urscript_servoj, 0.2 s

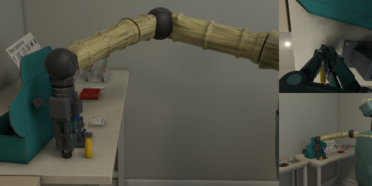R joints 101 18 77 88 101 82 -109, 783 73 43, 0 0 -100, -7 -100 0, 9. Torso joints 518. Camera 436 925 485, 15 -94 -31, -99 -16 1
servoj([1.7714, 0.3197, 1.3486, 1.5318, 1.7655, 1.4259, -1.8992])
rq_move(234)
set_torso([0.518])

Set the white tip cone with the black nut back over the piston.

servoj([1.8079, 0.3221, 1.3640, 1.5268, 1.7995, 1.4567, -1.8554])
rq_move(255)
